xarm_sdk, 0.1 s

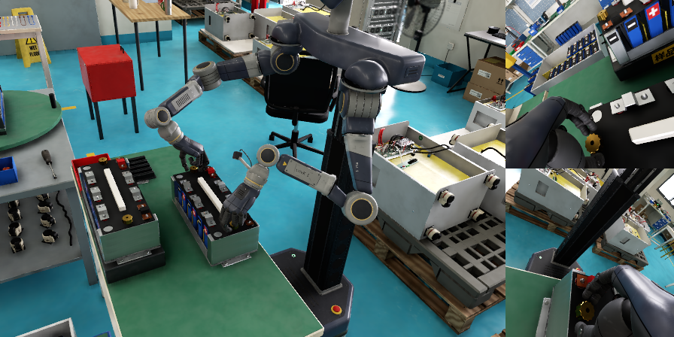R 455 -167 138, 0 2 -100, -93 37 0, 33, tips 15 23 124, 24 71 126, 6 71 125, -10 40 66, -21 39 60. L 450 169 139, 0 -2 -100, -95 -31 0, 33, tips 15 -23 124, 24 -70 125, 7 -71 126, -10 -40 66, -21 -39 60. Base. Camera 869 1011 962, -41 -73 -55, -89 46 6
right.set_servo_cartesian([454.7, -167.3, 137.8, 179.8, 1.0, -111.8])
right.set_gripper_position(293)
right.move_thumb(15.0, 22.6, 124.3)
right.move_index(23.8, 70.8, 125.5)
right.move_middle(6.3, 70.6, 125.0)
right.move_ring(-9.7, 40.3, 65.9)
right.move_little(-21.1, 38.7, 59.7)
left.set_servo_cartesian([450.1, 168.7, 138.6, 179.9, -0.9, -72.0])
left.set_gripper_position(289)
left.move_thumb(15.3, -23.2, 124.3)
left.move_index(23.7, -70.4, 125.3)
left.move_middle(6.8, -71.1, 125.6)
left.move_ring(-9.9, -40.4, 66.3)
left.move_little(-21.1, -38.7, 59.9)
base.move(0.0, 0.0, 0.0)

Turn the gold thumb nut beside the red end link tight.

right.set_servo_cartesian([454.1, -167.2, 137.9, 180.3, 1.3, -89.7])
right.set_gripper_position(297)
right.move_thumb(15.1, 23.4, 124.3)
right.move_index(23.8, 71.1, 125.5)
right.move_middle(6.3, 70.6, 125.1)
right.move_ring(-9.8, 40.3, 65.6)
right.move_little(-21.2, 39.2, 59.3)
left.set_servo_cartesian([449.0, 170.0, 136.0, 179.4, 0.1, -49.5])
left.move_thumb(15.2, -23.3, 124.3)
left.move_index(23.7, -69.9, 125.3)
left.move_middle(6.8, -71.0, 125.7)
left.move_ring(-9.9, -40.6, 66.0)
left.move_little(-20.9, -38.7, 59.9)
base.move(-0.1, 0.1, 0.0)
